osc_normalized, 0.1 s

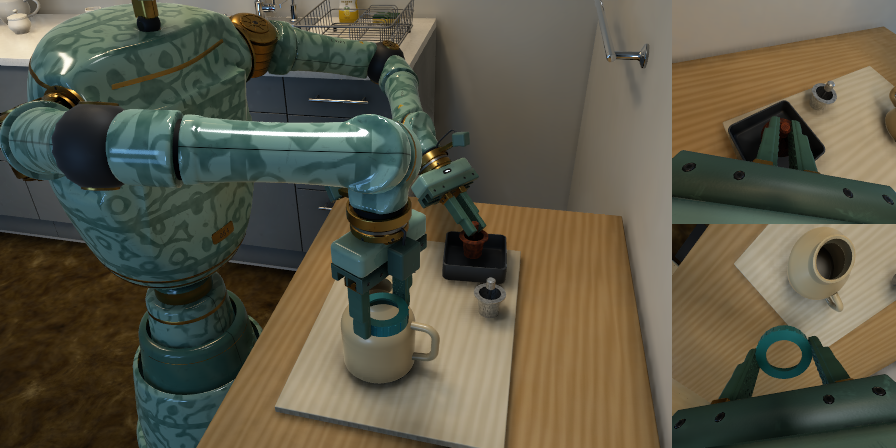R 613 -205 213, 0 1 -100, 22 98 1, 61. L 581 192 94, 75 -33 -57, -41 -91 0, 12. Base. Camera 889 -693 699, -47 70 -54, 85 53 -6

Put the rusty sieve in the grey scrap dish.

[0.000, 0.000, 0.000, 0.000, 0.000, 0.000, 0.13, 0.005, -0.004, -0.029, 0.000, 0.000, 0.000, 1.00, 0.000, 0.000, 0.000]
